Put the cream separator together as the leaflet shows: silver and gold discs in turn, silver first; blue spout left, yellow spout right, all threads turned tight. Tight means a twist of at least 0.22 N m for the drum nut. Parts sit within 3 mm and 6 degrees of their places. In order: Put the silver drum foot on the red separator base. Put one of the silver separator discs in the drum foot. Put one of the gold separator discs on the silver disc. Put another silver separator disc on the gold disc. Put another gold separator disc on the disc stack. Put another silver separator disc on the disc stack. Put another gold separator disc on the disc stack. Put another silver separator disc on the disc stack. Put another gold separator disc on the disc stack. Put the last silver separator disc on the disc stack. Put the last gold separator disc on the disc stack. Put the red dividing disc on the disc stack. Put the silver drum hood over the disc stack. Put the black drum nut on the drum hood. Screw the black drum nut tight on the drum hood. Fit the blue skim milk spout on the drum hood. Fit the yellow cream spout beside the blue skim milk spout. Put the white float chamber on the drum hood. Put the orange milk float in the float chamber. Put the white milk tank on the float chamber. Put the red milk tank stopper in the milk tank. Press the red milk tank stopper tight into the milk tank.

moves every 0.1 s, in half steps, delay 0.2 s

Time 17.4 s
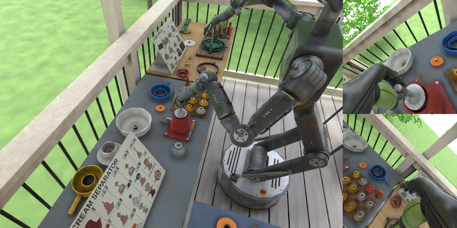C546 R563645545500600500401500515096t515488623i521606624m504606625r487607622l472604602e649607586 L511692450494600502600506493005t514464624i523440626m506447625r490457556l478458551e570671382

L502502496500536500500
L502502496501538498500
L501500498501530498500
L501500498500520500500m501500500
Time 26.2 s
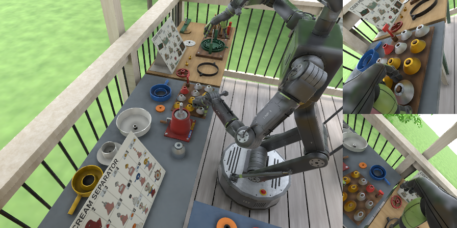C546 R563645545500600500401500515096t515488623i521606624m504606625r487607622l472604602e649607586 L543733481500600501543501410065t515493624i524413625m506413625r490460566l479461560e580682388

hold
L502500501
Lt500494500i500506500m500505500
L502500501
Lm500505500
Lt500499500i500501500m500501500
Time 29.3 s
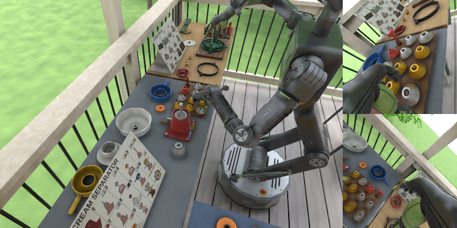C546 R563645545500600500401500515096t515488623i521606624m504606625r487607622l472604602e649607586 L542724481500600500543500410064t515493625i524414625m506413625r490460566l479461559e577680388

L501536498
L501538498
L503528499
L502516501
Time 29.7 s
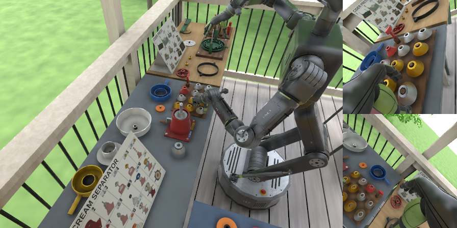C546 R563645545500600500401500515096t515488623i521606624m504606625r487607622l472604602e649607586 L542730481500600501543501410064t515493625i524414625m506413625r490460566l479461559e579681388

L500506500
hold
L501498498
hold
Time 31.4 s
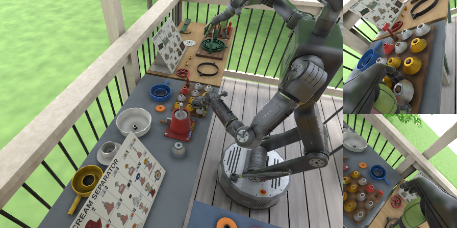C546 R563645545500600500401500515096t515488623i521606624m504606625r487607622l472604602e649607586 L542734481499600501543501410056t515489624i524418625m506418625r490460565l479461559e580682389

hold
hold
hold
hold
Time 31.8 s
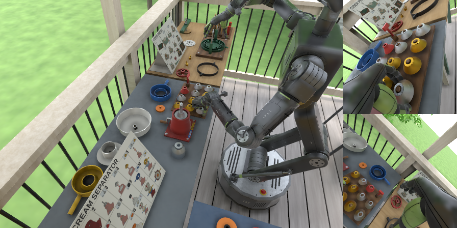C546 R563645545500600500401500515096t515488623i521606624m504606625r487607622l472604602e649607586 L542734481499600501543501410055t515489624i524419625m506419625r490460565l479461558e580682389

L503484499
L503468499
L501454498
L500448496
L492440483500498500500
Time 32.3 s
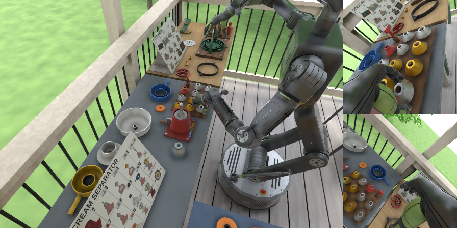C546 R563645545500600500401500515096t515488623i521606624m504606625r487607622l472604602e649607586 L542729481499600501543501410055t515489624i524419625m506419625r490460565l479461558e580682388

L482434468500494500500
L470424449500486500500
L462418437501482498500
L459416431501480498500
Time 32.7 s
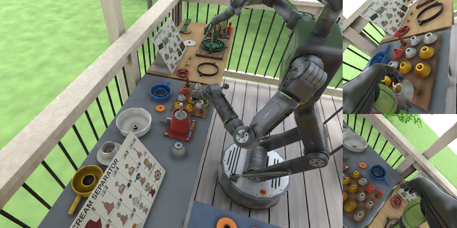C546 R563645545500600500401500515096t515488623i521606624m504606625r487607622l472604602e649607586 L539716477499600501547502411055t515489624i524419625m506419625r490460565l479461558e576678385

L458416428498480499500
L458420428498482499500
L460426432500484500500
L468440444500488500500
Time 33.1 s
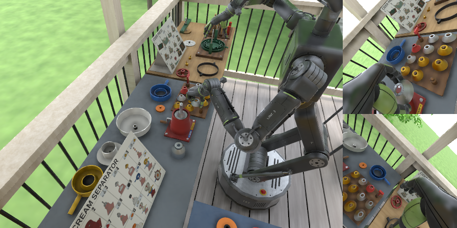C546 R563645545500600500401500515096t515488623i521606624m504606625r487607622l472604602e649607586 L530698462499600501559501419055t515489624i524419625m506419625r490460565l479461558e573670375

L477456459500492500500
L488476477
L497490492
L500498500498500499500
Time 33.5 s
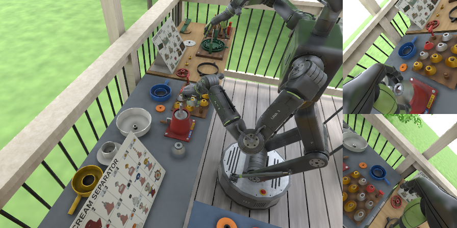C546 R563645545500600500401500515096t515488623i521606624m504606625r487607622l472604602e649607586 L524687451499600502566502424055t515489624i524419625m506419625r490460565l479461558e572662367

L502498501
hold
hold
hold
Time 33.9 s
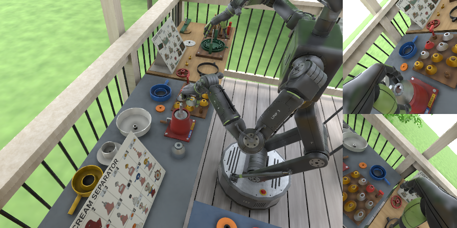C546 R563645545500600500401500515096t515488623i521606624m504606625r487607622l472604602e649607586 L523687451500600501566501424055t515489624i524419625m506419625r490460565l479461558e571661367

hold
L504500502
hold
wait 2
L476496500
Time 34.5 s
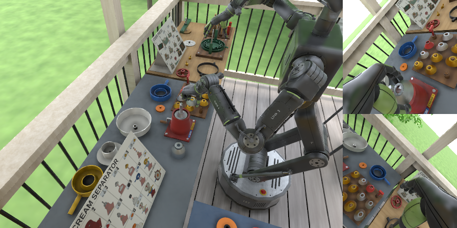C546 R563645545500600500401500515096t515488623i521606624m504606625r487607622l472604602e649607586 L524687451500600501566501424055t515489624i524419625m506419625r490460565l479461558e572661367

L450496499
L445498500
L453500501501500503500
L467500501
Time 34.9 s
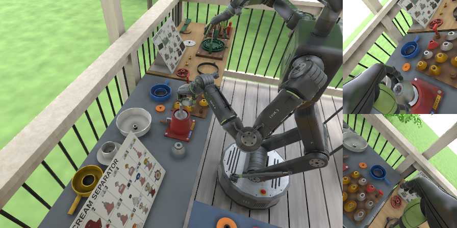C546 R563645545500600500401500515096t515488623i521606624m504606625r487607622l472604602e649607586 L517687451500600501565501424055t515489624i524419625m506419625r490460565l479461558e570661369

L478502499
L489504500
L498508499
L503516499
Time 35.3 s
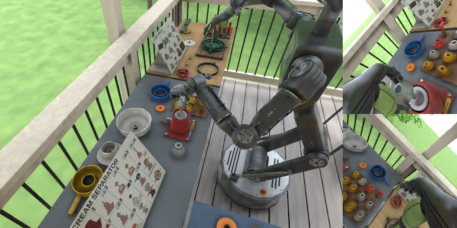C546 R563645545500600500401500515096t515488623i521606624m504606625r487607622l472604602e649607586 L510688451499600501566501424055t515489624i524419625m506419625r490460565l479461558e567661373

L503522499
L502514501
hold
L503498499
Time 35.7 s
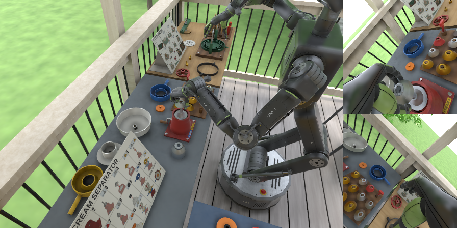C546 R563645545500600500401500515096t515488623i521606624m504606625r487607622l472604602e649607586 L510691451499600501565502424055t515489624i524419625m506419625r490460565l479461558e568662373

hold
L503498499
L503502499
L503506499
L503508499498500499500
L503510499
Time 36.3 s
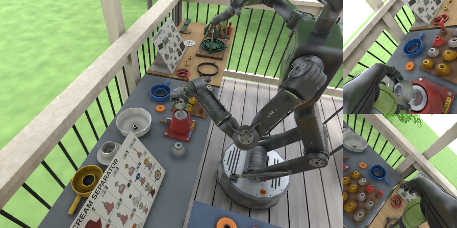C546 R563645545500600500401500515096t515488623i521606624m504606625r487607622l472604602e649607586 L510692451499600501566502424055t515489624i524419625m506419625r490460565l479461558e569663373

L502514501
L502518501
L502526501
L503536499
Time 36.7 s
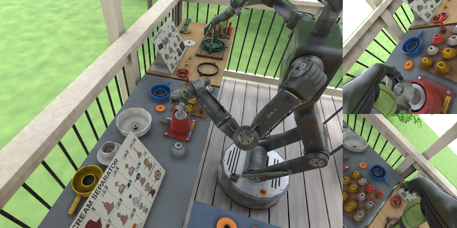C546 R563645545500600500401500515096t515488623i521606624m504606625r487607622l472604602e649607586 L510696451499600500566501424055t515489624i524419625m506419625r490460565l479461558e569663373

L503534499t500498500
L501524498
L503512499
hold
